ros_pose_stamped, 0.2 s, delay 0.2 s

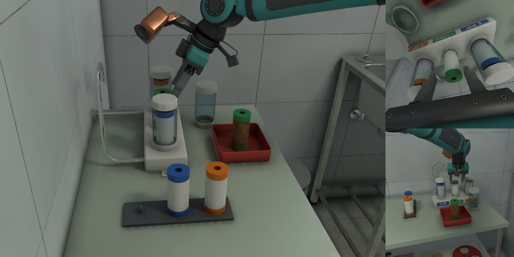R 794 285 152, 33 33 -88, -70 71 0, 59. Camera 157 878 536, 60 -62 -50, -71 -71 3
pose: {position: {x: 0.7944, y: 0.2851, z: 0.1525}, orientation: {x: -0.369, y: 0.897, z: 0.091, w: 0.224}}
gripper: {position: 0.0590}

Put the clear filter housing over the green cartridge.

pose: {position: {x: 0.7943, y: 0.2094, z: 0.1661}, orientation: {x: -0.373, y: 0.925, z: 0.028, w: 0.071}}
gripper: {position: 0.0800}
